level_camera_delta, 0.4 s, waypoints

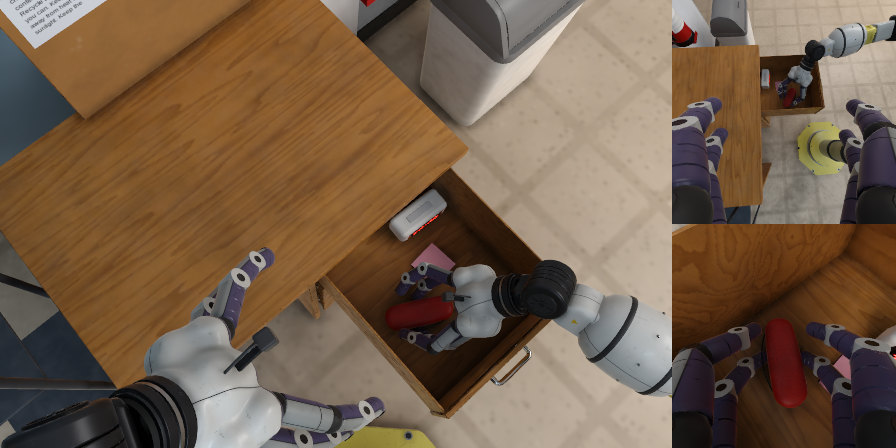R 184 1350 176, -65 76 -3, -4 0 100, 72, tips 29 -49 235, 29 49 234, -29 41 239, -29 -42 240. L -43 771 59, 48 81 34, 60 -1 -80, 202, tips 29 117 235, 29 -117 234, -29 -117 234, -29 117 234. Camera 1396, 0 96 27, 100 0 0

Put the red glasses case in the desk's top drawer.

R500505499500500499506t500496500i500504500m500504500r500497500 L500500500
